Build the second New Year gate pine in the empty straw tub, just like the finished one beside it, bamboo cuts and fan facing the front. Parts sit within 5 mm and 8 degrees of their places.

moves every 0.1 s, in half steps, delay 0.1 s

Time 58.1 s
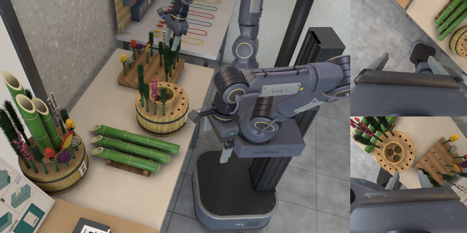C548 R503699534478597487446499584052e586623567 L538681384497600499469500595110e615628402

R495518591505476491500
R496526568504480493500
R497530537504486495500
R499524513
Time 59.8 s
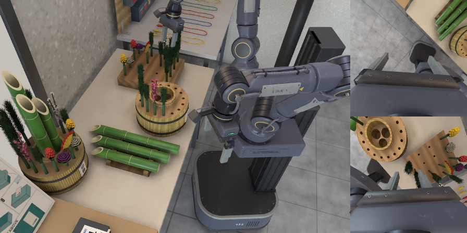C548 R500712550488599488432500573052e579624570 L538681384497600499469500595110e615628402

R495544496
R497532497
R500518497
hold
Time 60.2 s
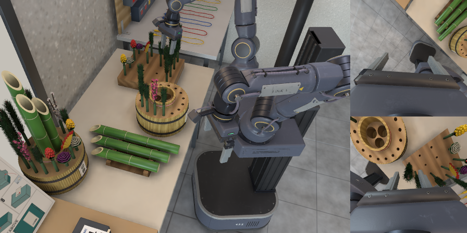C548 R499719549488599488432500573052e575626572 L537681384497600499469500595110e615628402

hold
R502498501500500500475
hold
hold
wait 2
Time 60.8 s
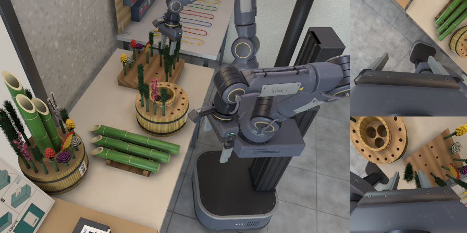C548 R499719549488599488432500573050e574626572 L537681384497600499469500595110e615628402

hold
hold
hold
R502486501499500502497
R502470501
